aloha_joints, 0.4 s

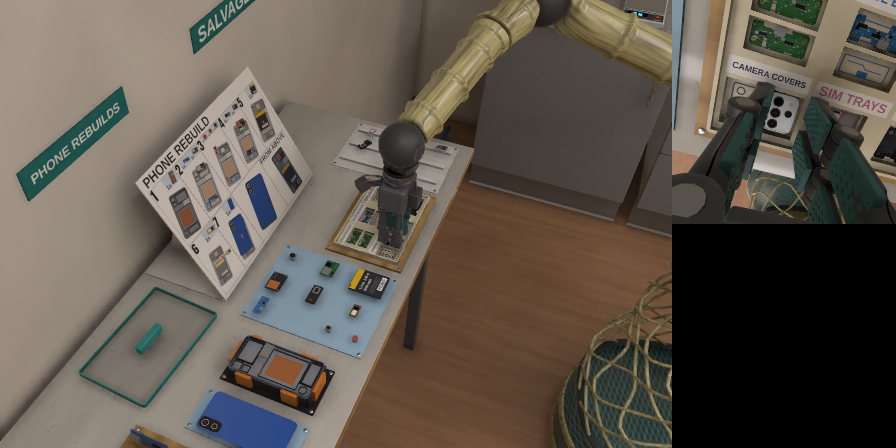R joints 111 11 65 82 -66 -73 -105, 800 113 890, 1 0 -100, -21 -98 0, 27. Torso joints 521. Base. Camera 719 1119 1904, 14 -70 -70, -98 -20 0
[1.945, 0.188, 1.130, 1.432, -1.145, -1.278, -1.828, 0.25, 0.521, 0.000, 0.000, 0.000]

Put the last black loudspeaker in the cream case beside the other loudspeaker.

[1.981, 0.263, 1.105, 1.436, -1.124, -1.298, -1.675, 0.24, 0.521, 0.000, 0.000, 0.000]
